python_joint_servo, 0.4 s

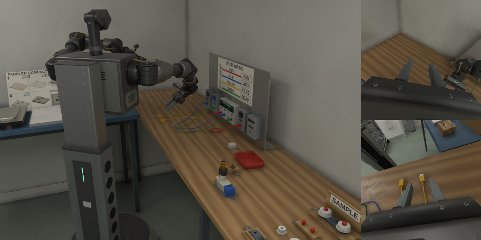R joints 86 15 -140 45 -7 83 -134, 589 -155 886, -50 64 -59, 81 59 -4, 42. L joints 107 21 -104 98 -36 -31 -50, 701 16 1140, 77 -42 -47, -48 -88 0, 42. Torso joints 743. Base. Camera -1353 -914 1568, 89 31 -35, 32 -95 -2
right.servo_j([1.507, 0.263, -2.443, 0.779, -0.121, 1.448, -2.342])
right.gripper.move(0.042)
left.servo_j([1.860, 0.363, -1.816, 1.709, -0.629, -0.544, -0.868])
left.gripper.move(0.042)
torso.move(0.743)
base.move(0.000, 0.000, 0.000)

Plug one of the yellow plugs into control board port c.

right.servo_j([1.488, 0.309, -2.401, 0.865, -0.107, 1.344, -2.347])
left.servo_j([1.860, 0.361, -1.816, 1.709, -0.631, -0.545, -0.866])
